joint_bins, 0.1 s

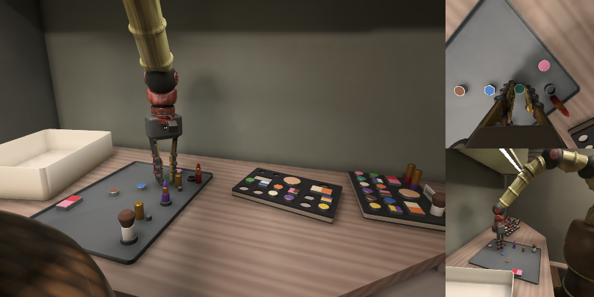R joints -19 49 23 70 0 38 -33, 683 220 32, 0 0 -100, 79 -62 0, 24. Torso joints 365. Base. Camera 80 -189 350, 89 34 -31, 37 -93 2

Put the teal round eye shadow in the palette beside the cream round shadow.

128 125 128 130 128 129 128 32 128 128 128 128
